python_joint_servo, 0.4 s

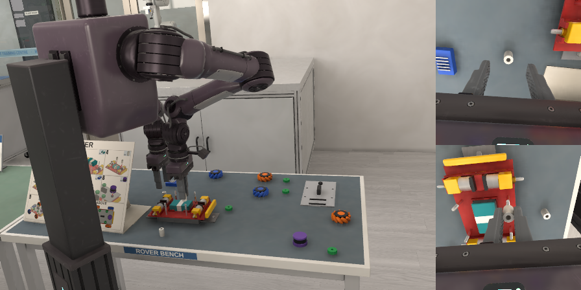R joints 75 6 -117 106 -67 -22 71, 270 12 909, 0 0 -100, -88 -48 0, 14. L joints 69 53 -112 106 -54 -23 74, 350 233 866, 0 0 -100, -90 -43 0, 52. Torso joints 884. Base. Camera -490 -967 1482, 65 69 -32, 70 -71 -9
right.servo_j([1.317, 0.107, -2.036, 1.856, -1.161, -0.377, 1.232])
right.gripper.move(0.014)
left.servo_j([1.197, 0.929, -1.963, 1.856, -0.943, -0.399, 1.289])
left.gripper.move(0.052)
torso.move(0.884)
base.move(0.000, 0.000, 0.000)

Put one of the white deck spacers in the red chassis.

right.servo_j([1.289, 0.096, -2.058, 1.814, -1.134, -0.394, 1.203])
right.gripper.move(0.000)
left.servo_j([1.198, 0.929, -1.963, 1.855, -0.943, -0.396, 1.281])
left.gripper.move(0.036)
